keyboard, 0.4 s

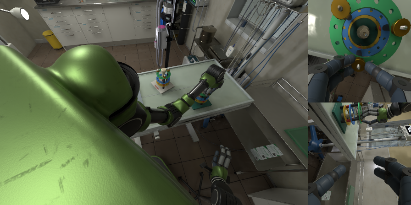R 340 615 104, 46 17 87, 8 -99 15, 49, tips 0 -34 145, 12 33 146, -12 33 146. L 400 644 505, 0 100 0, 90 0 43, 16, tips 0 17 146, 12 -16 146, -12 -16 147. Base. Head 52 57. Camera 812, 0 84 55, 100 0 0

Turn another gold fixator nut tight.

L> a1 k1 e35 x15 thumb 0 -1 0 index 0 3 -1 middle 0 2 -1
